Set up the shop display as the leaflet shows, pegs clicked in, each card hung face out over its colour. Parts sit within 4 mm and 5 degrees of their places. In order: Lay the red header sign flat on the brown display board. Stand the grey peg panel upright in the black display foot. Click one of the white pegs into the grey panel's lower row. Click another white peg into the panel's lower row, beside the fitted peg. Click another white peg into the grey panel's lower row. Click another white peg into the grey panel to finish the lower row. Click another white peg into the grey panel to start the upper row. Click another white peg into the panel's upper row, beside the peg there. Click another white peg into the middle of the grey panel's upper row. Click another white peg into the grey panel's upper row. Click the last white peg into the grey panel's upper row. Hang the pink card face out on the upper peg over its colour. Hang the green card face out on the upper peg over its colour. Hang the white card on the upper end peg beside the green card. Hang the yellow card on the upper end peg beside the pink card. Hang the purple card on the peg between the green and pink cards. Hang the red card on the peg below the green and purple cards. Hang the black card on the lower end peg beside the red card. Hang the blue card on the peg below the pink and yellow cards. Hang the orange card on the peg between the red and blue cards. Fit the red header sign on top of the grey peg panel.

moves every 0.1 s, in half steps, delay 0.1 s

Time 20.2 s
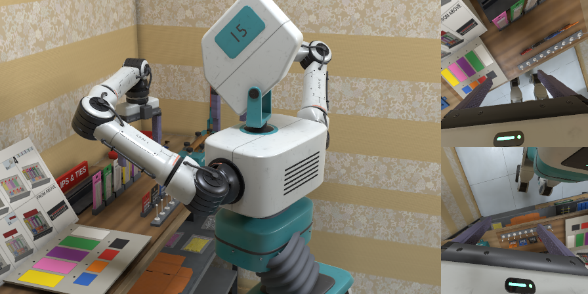C520 R507632668500600500437500422128e576582694 L440646630500600500563500578128e426592557

hold
R500496500 L500496500
R500486500e500486500 L500486500e500486500
R500470500e500468500 L500470500e500470500
R500458500e500458500 L500458500e500458500
R500450500e499456498 L500450500e503454501
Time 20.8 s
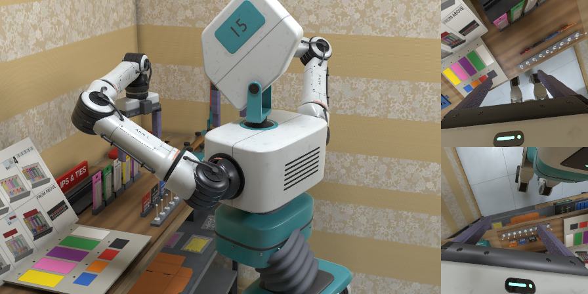C520 R507628668500600500437500422128e576578694 L440642630500600500563500578128e426589557

R500450500e499458498 L500450500e503456501
R500456500e500460500 L500456500e500460500
R500462500e500460500 L500462500e500460500
R500462500e500460500 L500462500e500460500
R500462500e500460500 L500462500e500462500
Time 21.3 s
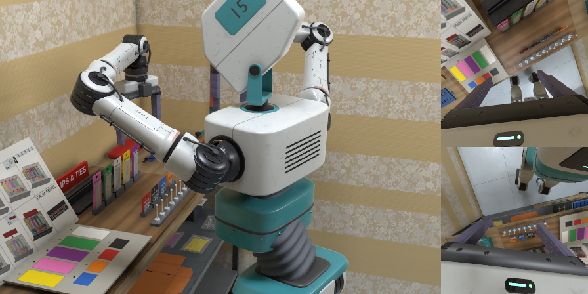C520 R507615668500600500437500422128e576567693 L440629630500600500563500578128e426577558

R500460500e500460500 L500460500e500462500
R500462500e500462500 L500462500e500460500
R500462500e501462502 L500462500e500462500
R500464500e501462502 L500462500e498462501
R500470500e501462502 L500470500e497462499
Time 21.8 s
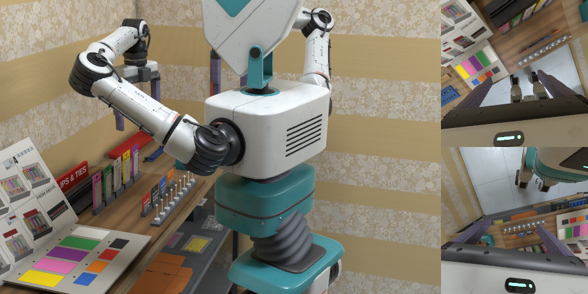C520 R507604668500600500437500422128e576556693 L440618630500600500563500578128e426567558

R500484500e501472502 L500484500e497474499
hold
hold
hold
hold
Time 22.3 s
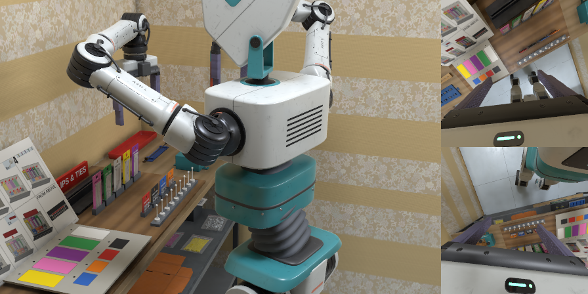C520 R507602668500600500437500422128e576550694 L440616630500600500563500578128e425561557

hold
R500498500 B499500494
B498500485
B498500474
B497500463
L501500502 B495500453
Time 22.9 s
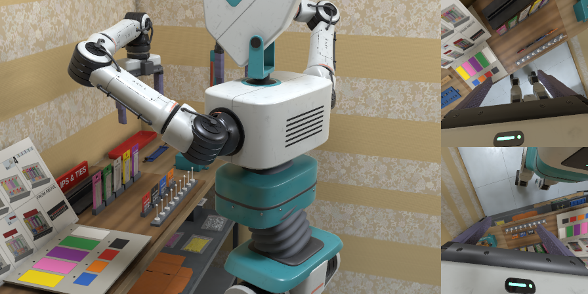C520 R512601669500600500434500425128e581550692 L443615634500600500566500575128e425561562

R503500501 B494500445
B493501437
B493501431
B493500427
L501498502 B493500424
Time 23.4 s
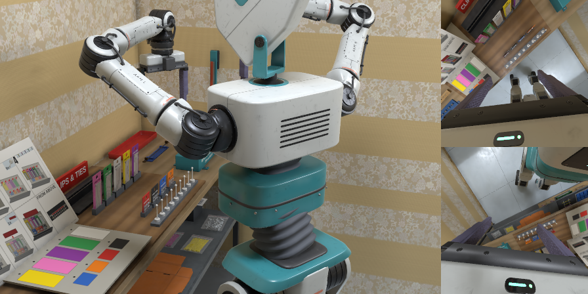C520 R534601670500600500419500441128e607550677 L459615651500600500581500559128e426561585

L503498501 B492501422
L502500499 B492501422
B492501424
B493500427
R500500500 B493500431
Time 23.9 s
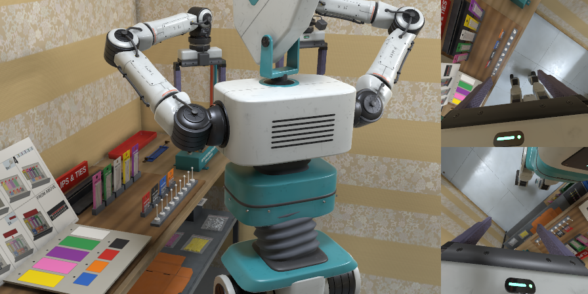C520 R563601664500600500406500467128e635551650 L486615668500600500594500533128e436561614

B494500438
B494501445
L497500499 B495500454
B496500463
L498500501 B498500474
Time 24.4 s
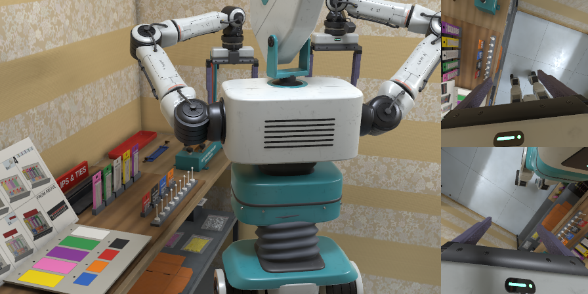C520 R584601654500600500401500489128e651551624 L510615675500600500599500511128e448561634

R498500501 B499500485
R496500501 L496500501 B501500495
B510500500
B524500500
B538500500
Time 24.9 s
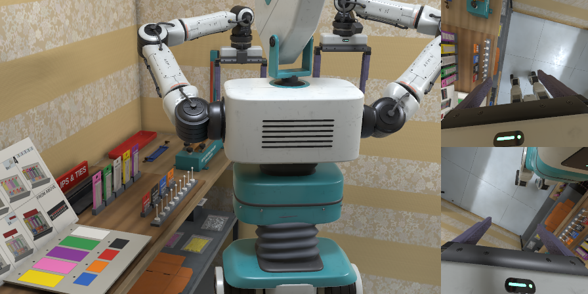C520 R588601652500600500400500494128e653550619 L515615677500600500600500506128e451561640

B549500500
B556500500
B559500499
L500500500 B557500499
B551500500
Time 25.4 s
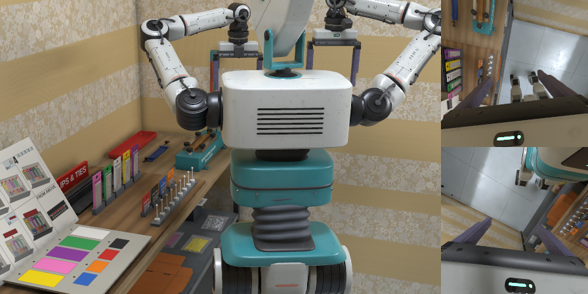C520 R587601679500600500400500494128e652550646 L513615704500600500600500506128e450561666

B541500500
B528500500
B513500500
hold
hold
